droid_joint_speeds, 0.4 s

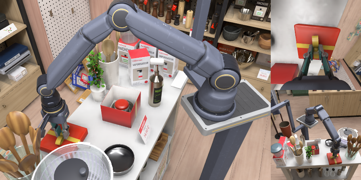R joints 28 56 15 82 -18 45 -63, 587 -159 50, 0 0 -100, 84 -54 0, 15. Camera 532 431 761, -25 -68 -69, -94 34 0

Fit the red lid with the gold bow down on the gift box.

[0.05, -0.45, 0.06, 0.48, 0.05, -0.03, 0.03, 1.00]
